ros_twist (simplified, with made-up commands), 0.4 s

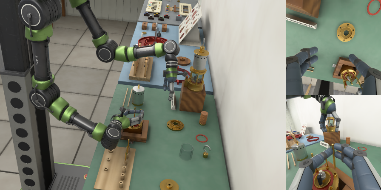R 475 -87 993, 69 72 0, 72 -69 1, 1, tips 0 -9 145, 12 9 146, -12 8 147. L 610 79 1022, 0 0 -100, 19 -98 0, 74, tips 0 46 145, 12 -45 147, -12 -45 146. Base. Camera 532 -1344 1901, -3 84 -54, 99 9 8

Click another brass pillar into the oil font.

right_twist: {linear: {x: 0.001, y: 0.002, z: -0.018}, angular: {x: 0.00, y: -0.01, z: 0.04}}
right_gripper: {position: 0.000}
right_thumb: {thumb_x: 0.000, thumb_y: 0.000, thumb_z: 0.000}
right_index: {index_x: 0.000, index_y: 0.000, index_z: 0.000}
right_middle: {middle_x: 0.000, middle_y: 0.000, middle_z: 0.000}
left_twist: {linear: {x: 0.000, y: 0.000, z: 0.000}, angular: {x: 0.00, y: 0.00, z: 0.00}}
left_gripper: {position: 0.075}
left_thumb: {thumb_x: 0.000, thumb_y: 0.000, thumb_z: 0.000}
left_index: {index_x: 0.000, index_y: 0.000, index_z: 0.000}
left_middle: {middle_x: 0.000, middle_y: 0.000, middle_z: 0.000}
cmd_vel: {linear: {x: 0.000, y: 0.000}, angular: {z: 0.000}}
